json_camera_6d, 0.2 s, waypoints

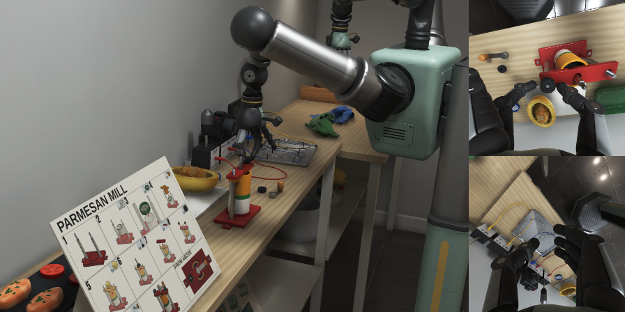R 375 -316 2298, -5 95 30, 56 28 -78, 24, tips 0 -22 144, 23 20 146, 0 20 146, -23 19 146. L 39 -2 1760, -6 95 30, -58 21 -79, 33, tips 0 26 144, 23 -103 129, 0 -25 146, -23 -99 133. Base. Camera 697, 5 -95 -30
{"right": {"position": [0.375, -0.316, 2.298], "rotation": [0.828, -0.125, 0.547, 0.558, 0.279, -0.781], "gripper": 0.024, "thumb": [0.000, -0.022, 0.144], "index": [0.023, 0.020, 0.146], "middle": [0.000, 0.020, 0.146], "ring": [-0.023, 0.019, 0.146]}, "left": {"position": [0.039, -0.002, 1.760], "rotation": [0.814, 0.224, -0.536, -0.577, 0.213, -0.788], "gripper": 0.033, "thumb": [0.000, 0.026, 0.144], "index": [0.023, -0.103, 0.129], "middle": [0.000, -0.025, 0.146], "ring": [-0.023, -0.099, 0.133]}, "base": [0.000, 0.000, 0.000]}

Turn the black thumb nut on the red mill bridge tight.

{"right": {"position": [0.375, -0.316, 2.298], "rotation": [0.828, -0.125, 0.547, 0.558, 0.279, -0.782], "gripper": 0.024, "thumb": [0.000, -0.021, 0.144], "index": [0.023, 0.019, 0.146], "middle": [0.000, 0.020, 0.147], "ring": [-0.023, 0.019, 0.146]}, "left": {"position": [0.038, -0.001, 1.759], "rotation": [0.991, 0.087, -0.097, -0.119, 0.297, -0.947], "gripper": 0.033, "thumb": [0.000, 0.025, 0.144], "index": [0.023, -0.102, 0.130], "middle": [0.000, -0.025, 0.147], "ring": [-0.023, -0.103, 0.129]}, "base": [0.000, 0.000, 0.000]}
